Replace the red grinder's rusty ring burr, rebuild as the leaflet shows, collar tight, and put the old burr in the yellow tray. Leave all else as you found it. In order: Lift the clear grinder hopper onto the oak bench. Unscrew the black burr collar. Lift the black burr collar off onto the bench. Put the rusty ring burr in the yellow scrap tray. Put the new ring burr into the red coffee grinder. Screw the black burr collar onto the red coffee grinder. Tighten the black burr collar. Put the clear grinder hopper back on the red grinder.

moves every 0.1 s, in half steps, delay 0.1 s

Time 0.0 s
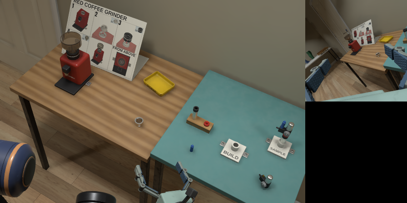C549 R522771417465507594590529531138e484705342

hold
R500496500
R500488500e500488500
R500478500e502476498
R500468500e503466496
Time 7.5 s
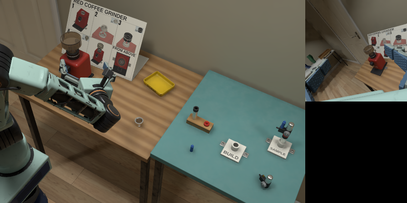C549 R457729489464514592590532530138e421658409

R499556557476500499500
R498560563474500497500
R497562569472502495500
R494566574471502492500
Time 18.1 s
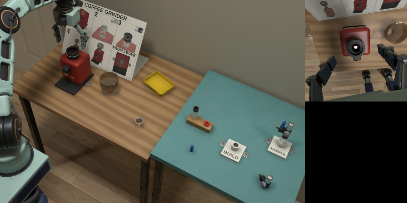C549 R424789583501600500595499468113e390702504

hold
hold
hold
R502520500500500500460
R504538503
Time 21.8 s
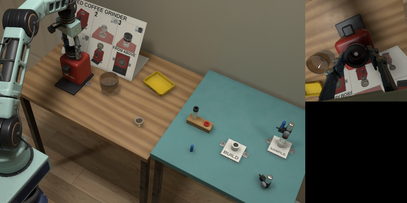C549 R424802584499600500414499551058e407700503

R502500500498390500500
R502500500498390498500
R502500500500392498500
R502500500500390498500
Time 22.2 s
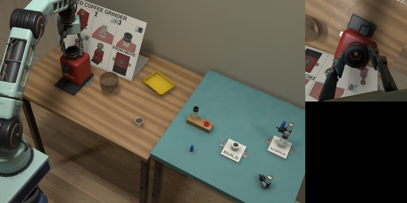C549 R424802584499600500404499472058e412701503

R502502500500392498500
R502502498500392500500
R502502498500390500500
R502502498500390500500
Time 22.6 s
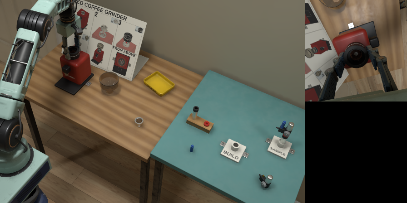C549 R424802584500600499447499415058e417701502

R502502498500390500500
R502502498500392500500
R502502498500390500500
R502502498500392500500
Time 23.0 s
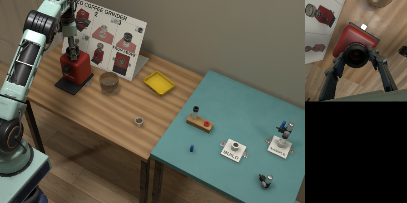C549 R424802584500600500527500404058e422702501

R502502498500392500500
R502502498500396500500
R502502498500408500500
R502502498500424500500
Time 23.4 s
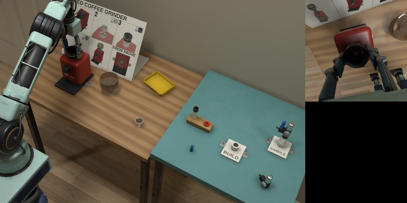C549 R424802584500600500592500462058e427703500

R502502498500434500500
R502502498500454500500e523512498
hold
hold
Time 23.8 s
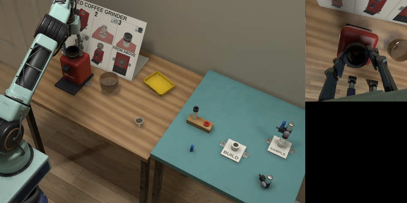C549 R424801584500600500600500502058e431705500

R502502498500500500514
hold
hold
hold
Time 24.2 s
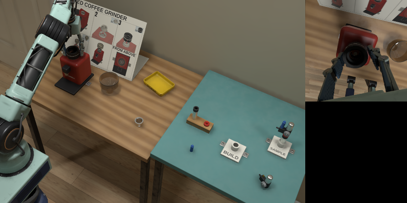C549 R425802583501600500600499502070e432706500

R498500502500502500500
R498500502500534500500
R500502500500578500500
R498500500500602500500
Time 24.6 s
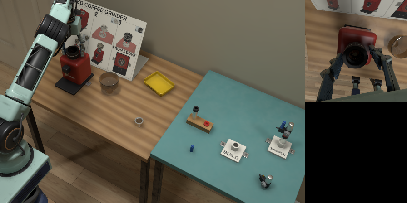C549 R425802584500600500599500484072e431705500

R500498500500608500500
R500498500500608500500
R500500500500610500500
R498500500500608500500
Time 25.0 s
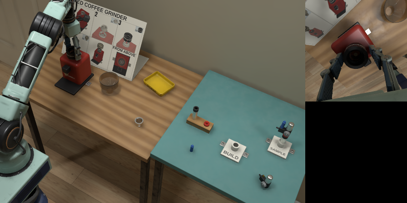C549 R425802583500600500555500416072e427703501

R500500500500608500500
R500500500500608500500
R500500500500608500500
R500500500500610500500
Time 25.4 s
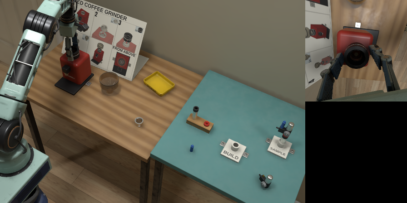C549 R425802584500600500475500403072e422702501

R500500500500606500500
R500500500500610498500
R500500500500610500500
R498500500500610500500
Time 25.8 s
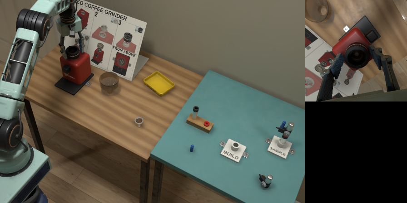C549 R424802584500600500412500453072e417701502

R500500500500608500500
R500500500500610500500
R500500500500608500500
R500500500500608500500
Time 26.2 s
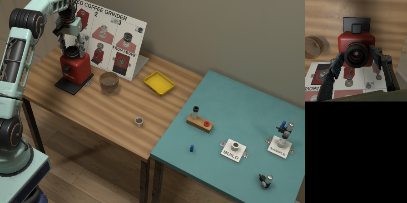C549 R425802583500600500406500533072e412700503

R500500500500606500500
R500500500500610500500
R500500500500610500500
R500500500500608500500
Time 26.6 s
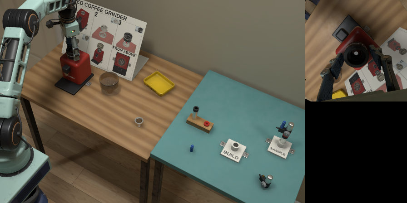C549 R424802584499600500460500592072e407701504

R500500500500608500500
R500500500500608500500
R500500500500608498500
R500500500500610498500
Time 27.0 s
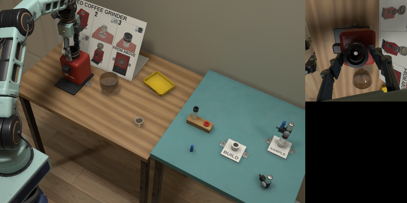C549 R425802584500600500541500591072e402702504

R500500500500608500500
R500500500500610500500
R500500500500610500500
R500500500500610500500
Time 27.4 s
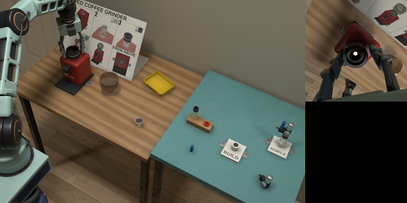C549 R424802584500600500595500532072e397703505

R500500500500610500500
R500500500500578498500e477510504
R498500500500532498500
R500500500
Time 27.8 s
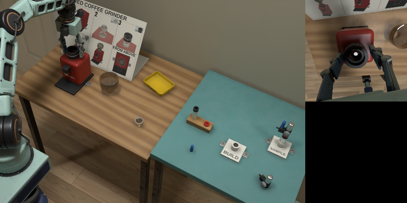C549 R424802584501600500595499468072e392706506

hold
hold
hold
R500500500500500500460
R500500500500500500460
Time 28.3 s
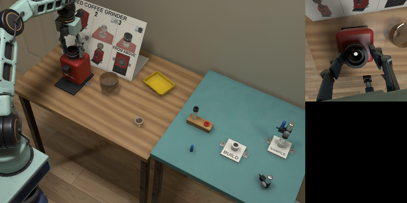C549 R424802584501600500595499467072e392706506

R500500500500500500460
R500500500500500500460
R502500498500500500490
R502500498500500500490
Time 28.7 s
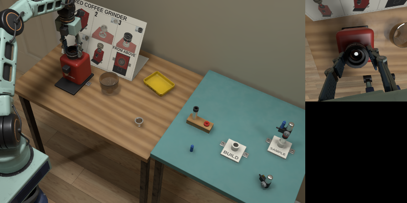C549 R424802584500600500595500467059e392706506

R502502498500486500490
R502502498500444500500
R502500498500408500500
R502500498500394500500
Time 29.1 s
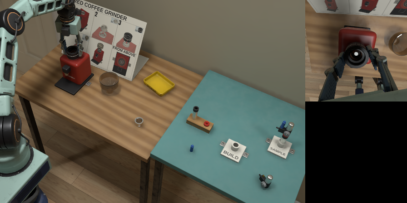C549 R424802584500600500600500495058e393705506

R502500498500390500500
R502500498498390500500
R502500498498390500500
R502500498500390500500
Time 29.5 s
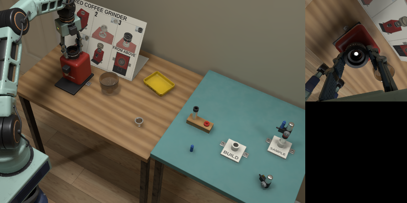C549 R424801584500600500572500570058e397703505

R504500499500390500500
R504500499498390500500
R504500501498390500500
R504500501498390500500
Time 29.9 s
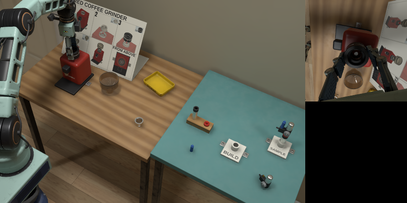C549 R424801583500600501497499600058e402701504

R504500501498390500500
R504500501498390500500
R504500501498390500500
R502500500498390500500
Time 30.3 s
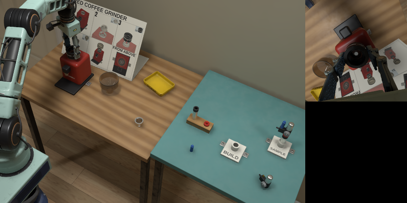C549 R424801583499600500424499565058e408700503

R502500502498390500500
R502500502500390498500
R502500502500390498500
R502500502500390500500
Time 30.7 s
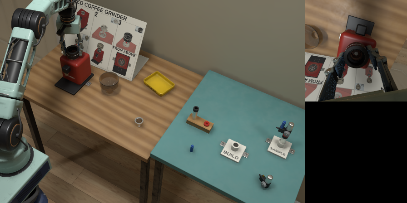C549 R424801583499600500401499488058e414700502

R500500502500390500500e515502497
R500500502500390500500
R500500502500390500500
R500500500500390500500
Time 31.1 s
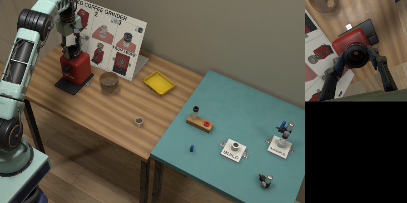C549 R424801583500600499441499419058e418701502

R500500500500390500500
R498500500500392500500
R498500500500390500500
R498500500500392500500
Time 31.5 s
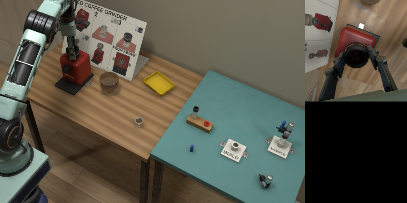C549 R424801584500600500520500402058e423702501

R498500500500390500500
R498500500500392502500
R498500500500390502500
R498500500500392500500
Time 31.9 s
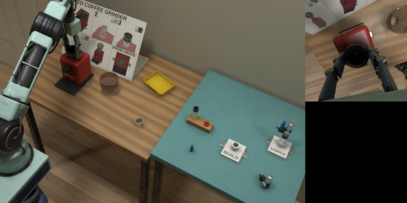C549 R424801584501600500581500441058e427703500

R500500500500404500500
R500496500500446500500
R500492498e511504498
R500492498500498500500
